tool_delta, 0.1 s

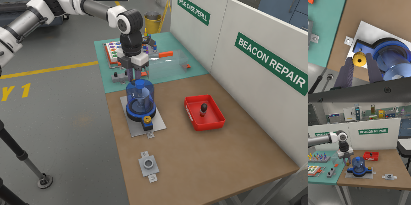R -74 445 615, 0 100 1, 81 0 -59, 26. Camera 1322, 1 68 74, 100 -1 0

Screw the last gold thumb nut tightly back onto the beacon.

R500500512500500486490
